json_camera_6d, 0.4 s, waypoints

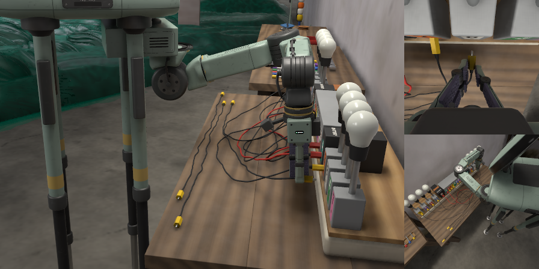R 230 92 1102, 9 93 35, -15 36 -92, 14. Base. Camera 588, 2 -93 -37
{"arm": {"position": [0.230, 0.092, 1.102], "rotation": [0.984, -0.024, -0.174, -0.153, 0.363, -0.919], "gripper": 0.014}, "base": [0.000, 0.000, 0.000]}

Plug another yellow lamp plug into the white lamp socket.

{"arm": {"position": [0.233, 0.094, 1.102], "rotation": [0.985, -0.028, -0.173, -0.151, 0.364, -0.919], "gripper": 0.000}, "base": [0.000, 0.000, 0.000]}
